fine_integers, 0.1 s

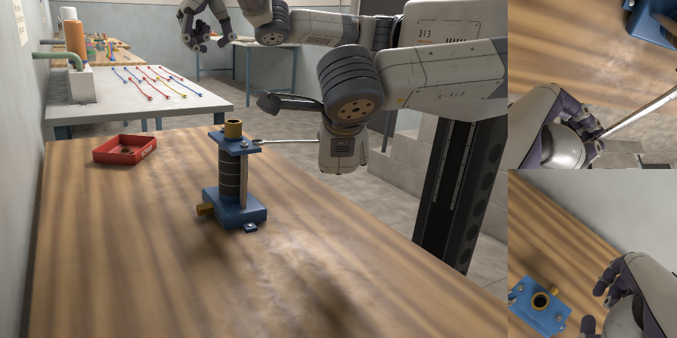R 681 -115 1069, -22 20 -96, 98 6 -21, 13, tips 17 27 107, 17 67 108, 6 43 74, -10 41 66, -22 39 59. L 558 86 932, -65 -75 -13, 0 -17 99, 0, tips 14 -39 123, 22 -52 125, 6 -53 125, -10 -43 56, -22 -42 50. Base. Camera 1021 541 1136, -51 -77 -38, -84 55 3
68128,-11542,106921,-19754,-20497,122,1338,1739,2671,10674,1740,6668,10782,650,4348,7399,-1016,4054,6625,-2151,3946,5927,55808,8597,93204,16588,-5200,-6169,0,1436,-3922,12341,2249,-5167,12542,554,-5273,12498,-1034,-4326,5581,-2214,-4207,5043,0,0,0

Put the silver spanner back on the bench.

66941,-10798,106410,-18684,-21772,147,1341,1731,2699,10672,1737,6650,10784,650,4350,7411,-1023,4028,6589,-2068,3930,5936,53874,5958,93890,16822,-4207,-5060,0,1873,-6639,11039,1907,-3370,11641,511,-4050,11805,-1069,-4270,5558,-2174,-4208,5036,4,7,2
